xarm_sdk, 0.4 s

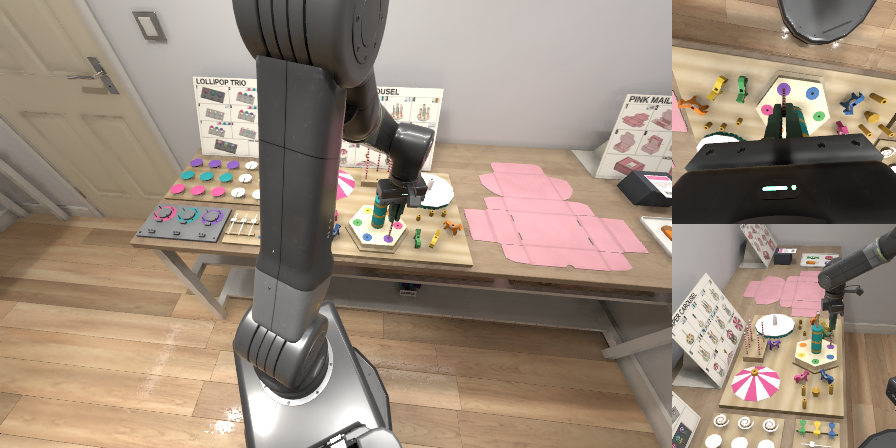R 275 -357 151, 0 1 -100, 26 97 1, 5. Camera -99 -31 685, 59 -24 -77, -38 -92 0
arm.set_servo_cartesian([274.8, -357.4, 150.8, 179.7, 0.0, 165.0])
arm.set_gripper_position(39)

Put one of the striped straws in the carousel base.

arm.set_servo_cartesian([274.9, -357.8, 150.7, 180.2, -0.1, 165.0])
arm.set_gripper_position(116)
